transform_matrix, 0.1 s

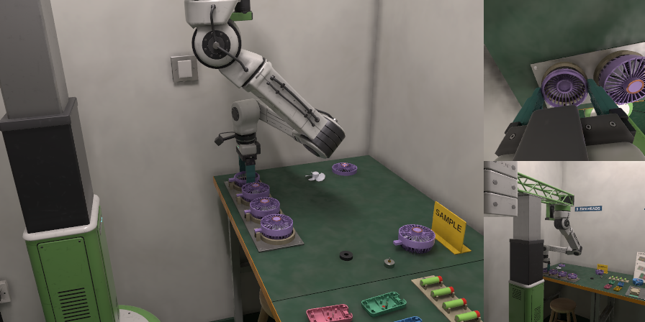R 455 278 44, 0 0 -100, -1 -100 0, 87. Base. Camera 129 -1095 672, 20 90 -38, 97 -24 -4
matrix: 1.000 -0.008 -0.002 0.455 -0.008 -1.000 0.004 0.278 -0.002 -0.004 -1.000 0.044; gripper: 0.087
base: 0.000 0.000 0.000

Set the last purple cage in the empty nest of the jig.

matrix: 1.000 -0.007 -0.002 0.455 -0.007 -1.000 0.004 0.277 -0.002 -0.004 -1.000 0.038; gripper: 0.083
